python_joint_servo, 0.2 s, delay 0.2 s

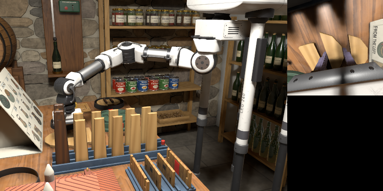R joints 42 95 -109 79 -81 73 -53, 832 -49 17, -1 0 -100, 100 -4 -1, 47. Torso joints 665. Base. Camera 893 978 502, -34 -90 -29, -94 35 2
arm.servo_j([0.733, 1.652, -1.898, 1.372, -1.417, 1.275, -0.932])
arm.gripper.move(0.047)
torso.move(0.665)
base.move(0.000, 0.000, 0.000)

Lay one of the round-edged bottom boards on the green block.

arm.servo_j([0.792, 1.731, -1.846, 1.449, -1.368, 1.329, -0.925])
arm.gripper.move(0.037)
